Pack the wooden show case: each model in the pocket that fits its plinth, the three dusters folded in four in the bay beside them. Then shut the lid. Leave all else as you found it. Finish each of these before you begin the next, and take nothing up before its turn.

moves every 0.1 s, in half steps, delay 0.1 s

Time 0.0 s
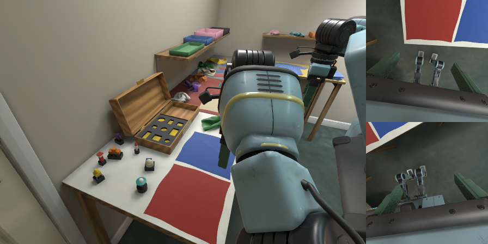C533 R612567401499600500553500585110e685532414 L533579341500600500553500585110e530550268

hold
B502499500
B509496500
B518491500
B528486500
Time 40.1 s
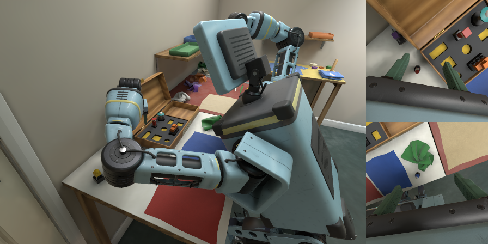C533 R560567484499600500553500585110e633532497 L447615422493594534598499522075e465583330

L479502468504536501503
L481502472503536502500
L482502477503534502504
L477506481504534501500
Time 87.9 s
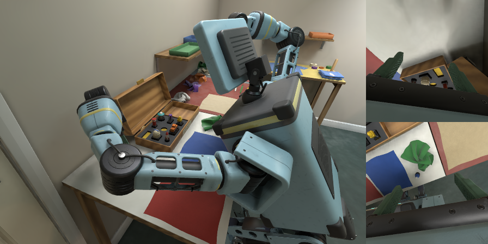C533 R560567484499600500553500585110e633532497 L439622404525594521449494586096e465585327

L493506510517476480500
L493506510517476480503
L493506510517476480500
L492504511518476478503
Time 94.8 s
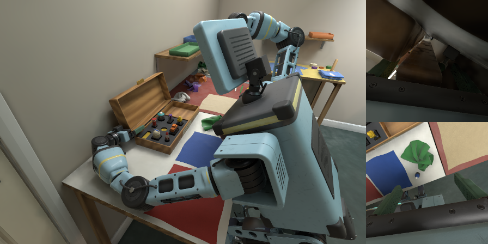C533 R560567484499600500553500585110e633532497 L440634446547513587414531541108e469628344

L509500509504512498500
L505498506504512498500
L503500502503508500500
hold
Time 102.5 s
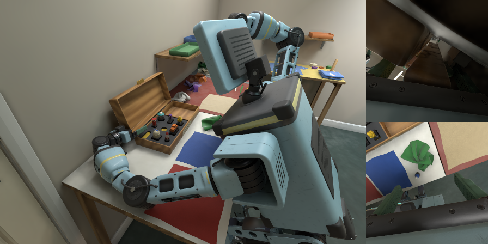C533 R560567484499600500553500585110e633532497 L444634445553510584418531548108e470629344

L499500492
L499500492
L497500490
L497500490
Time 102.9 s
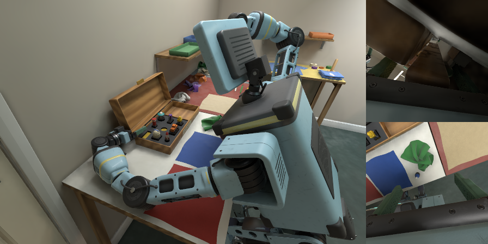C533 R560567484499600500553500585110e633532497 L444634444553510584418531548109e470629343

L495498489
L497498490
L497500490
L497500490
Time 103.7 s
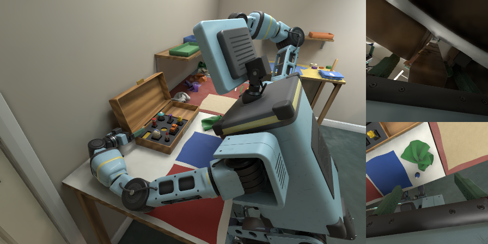C533 R560567484499600500553500585110e633532497 L442634440553510584418531548108e470629342

L500500497
hold
hold
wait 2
L500498497
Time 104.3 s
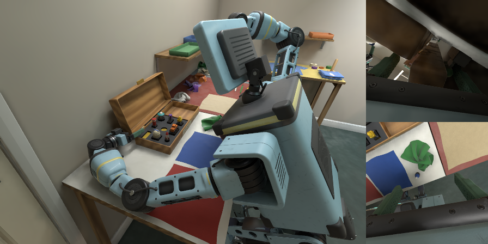C533 R560567484499600500553500585110e633532497 L442634440553510584418531548108e470629341

L499498494
L497500490
L497500490
L496500488
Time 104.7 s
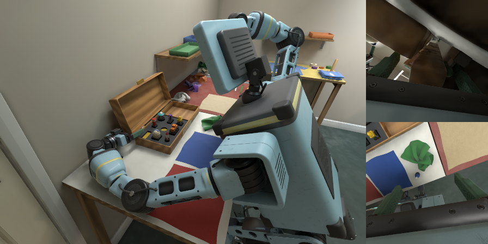C533 R560567484499600500553500585110e633532497 L441634438553510584418531548108e469629340

L496500488
L496500488
L496500488
L495500487
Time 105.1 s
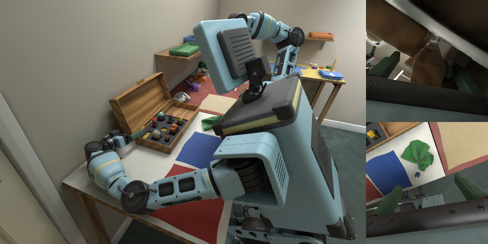C533 R560567484499600500553500585110e633532497 L440634436553510584418531548108e469629339

L495500487
L495500487
L495500487
L495500487
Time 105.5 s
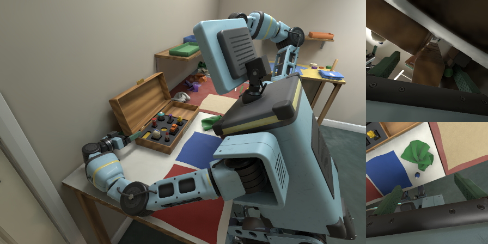C533 R560567484499600500553500585110e633532497 L439634433553510584418531548108e469629338

L494500488
L495500489
L497500490
L499500492
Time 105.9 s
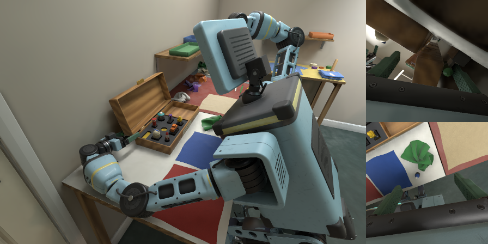C533 R560567484499600500553500585110e633532497 L438634431553510584418531548108e469629337

L499500494
L499500494
hold
hold
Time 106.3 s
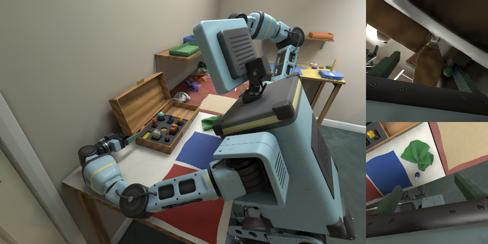C533 R560567484499600500553500585110e633532497 L438634430553510584418531548108e469629336

hold
L497500500
L493502500
L490502493
L487500484499496502497
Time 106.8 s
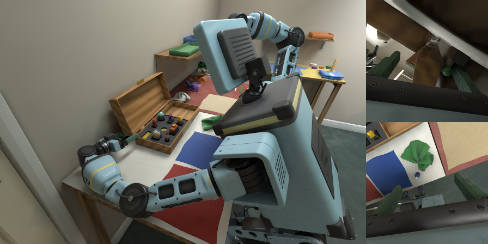C533 R560567484499600500553500585110e633532497 L437634429553510584418531548108e469628337

L480496469496488502500
L476496461491482506484
L474498467485488514500
L477498481481498523483
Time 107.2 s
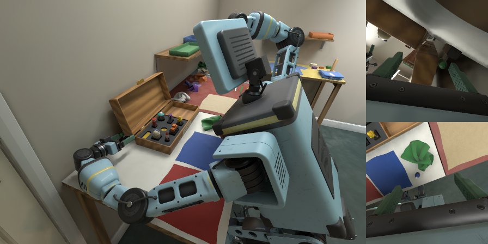C533 R560567484499600500553500585110e633532497 L432634423545516588413530539089e470627328

L479498492479502527500
L479500495476502527488
L481502499476502527500
L487504505476504527492
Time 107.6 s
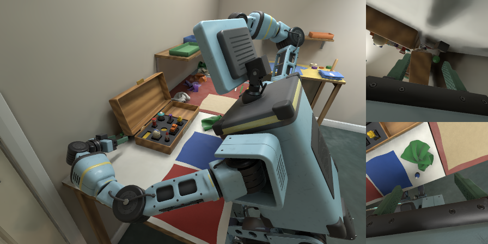C533 R560567484499600500553500585110e633532497 L428634421540538583409519536063e467619330

L491508513476504527500
L493508520479502527494
L495508518481502523500
L496508517482502522497e494474513
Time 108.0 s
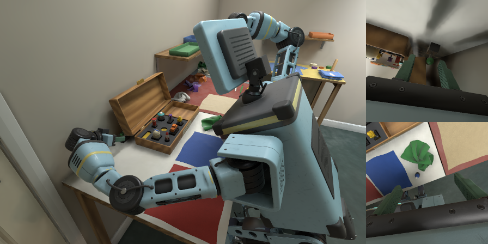C533 R560567484499600500553500585110e633532497 L426635424533558574407506536049e465614333

L496506512486502517500
L497504508490500510500
hold
L500500500499500502500
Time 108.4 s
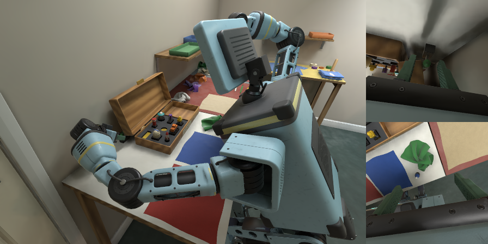C533 R560567484499600500553500585110e633532497 L425637426527568568407500536046e464611335

L500500500
hold
hold
L500504503
L501508506500500500496
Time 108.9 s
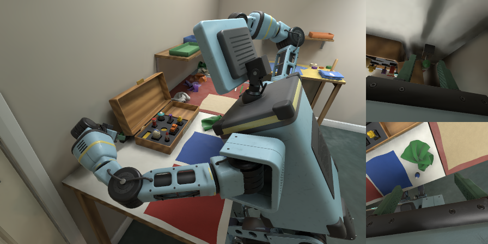C533 R560567484499600500553500585110e633532497 L425637426527568568407500537046e464611335

L503510507
L503510507
L503510507
L503510507500498500500
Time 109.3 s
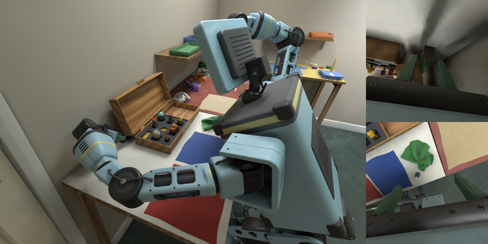C533 R560567484499600500553500585110e633532497 L425639427527568568407500537042e464612336

L503508507
L503508507
L501508508
L501508508
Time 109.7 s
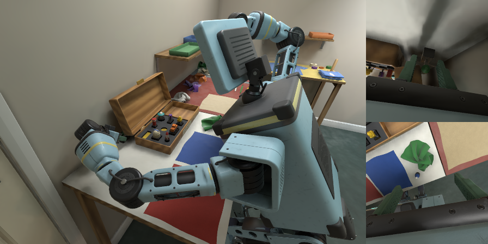C533 R560567484499600500553500585110e633532497 L426641429526568568407500536042e465613336

L503508507
L503510507
L503510507
L504508508
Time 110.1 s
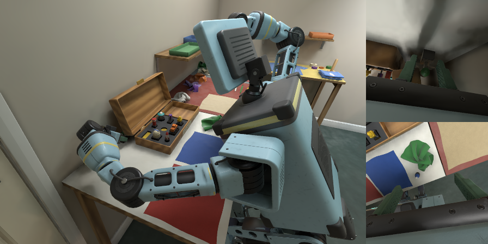C533 R560567484499600500553500585110e633532497 L426642431526568568407500536042e465614338

L503506507
L503506507
L501504506
L500502503
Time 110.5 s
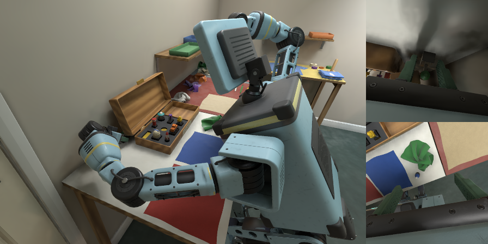C533 R560567484499600500553500585110e633532497 L427644432526568568407500536042e465614338

hold
L500500500500500500474
hold
hold
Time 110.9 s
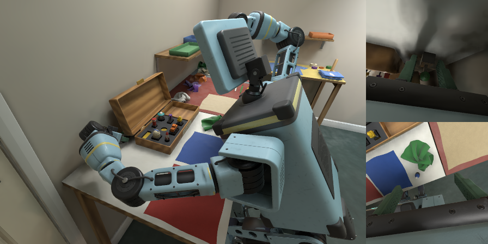C533 R560567484499600500553500585110e633532497 L427644432526568568407500536029e465614338

hold
hold
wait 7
L492498487
L485496472
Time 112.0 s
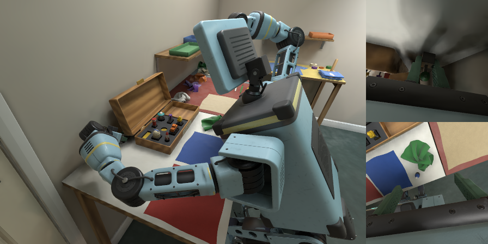C533 R560567484499600500553500585110e633532497 L427644431526568568407500536023e465614338

L480494455
L481492443
L491484440
L508476447
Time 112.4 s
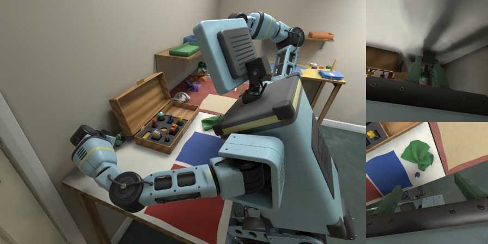C533 R560567484499600500553500585110e633532497 L423642420526568568407500536023e465614331

L528468461e506488446
L542462471e506482446
L550460477
L550460477498502499500
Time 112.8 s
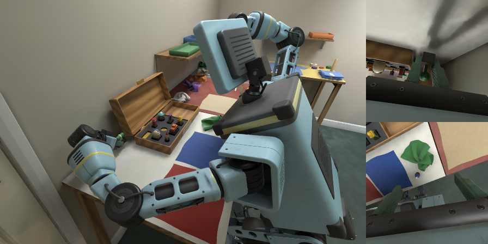C533 R560567484499600500553500585110e633532497 L431634413526568568407500536023e467611319

L552458478
L551458482501502498500
L552466502
L550476523
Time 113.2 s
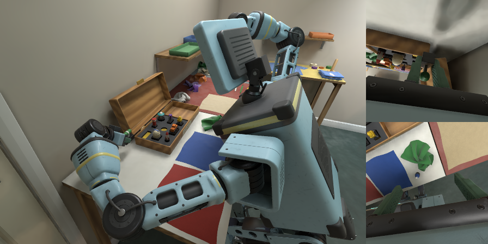C533 R560567484499600500553500585110e633532497 L442626410527568568407500536023e469608311

L543488543500502500500
L537498555
L534504560
L532504559
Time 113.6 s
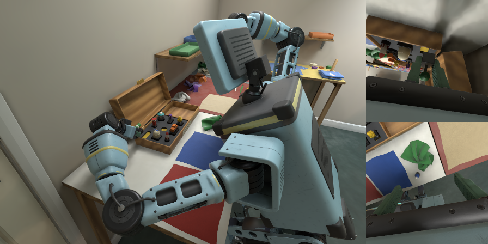C533 R560567484500600500553500585110e633532497 L451625421527568568407500537023e467609317

L527508553e490500535
L522514542e493500527
L513518526
L507520515
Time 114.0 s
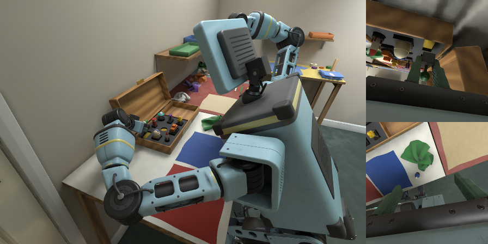C533 R560567484499600500553500585110e633532497 L455628430527568568407500537023e466610323

hold
hold
hold
L500504500
L500508500
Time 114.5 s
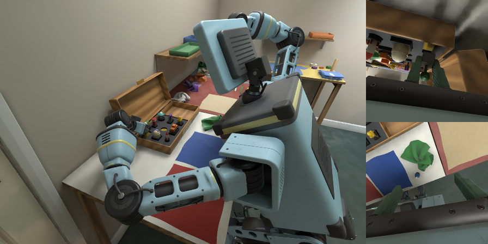C533 R560567484499600500553500585110e633532497 L456629431527568568407500537023e466611323

L500512500
L500512500
L500512500500502500500
L500510500
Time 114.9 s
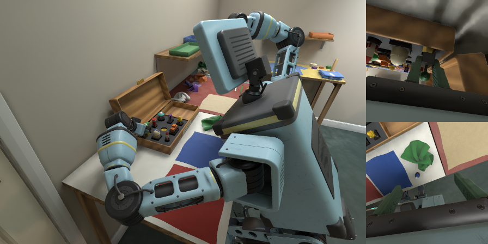C533 R560567484499600500553500585110e633532497 L456632431527568568407500537023e466612323

L500508500
L500508500
L500510500
L500510500
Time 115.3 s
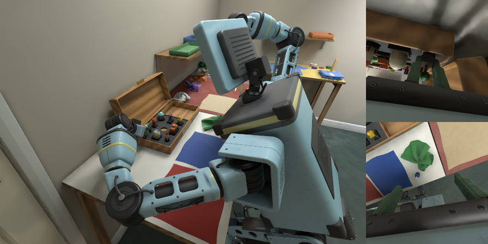C533 R560567484499600500553500585110e633532497 L456634431528568568408500538023e466613323

L501512498
L501512498
L500510500
hold
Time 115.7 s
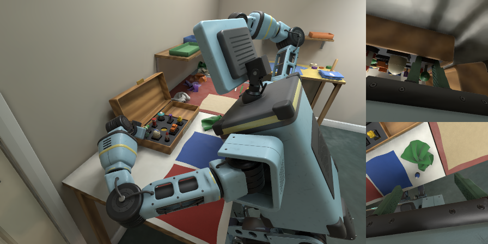C533 R560567484499600500553500585110e633532497 L456635431528568568408500538023e467614323

L500500500
hold
hold
hold
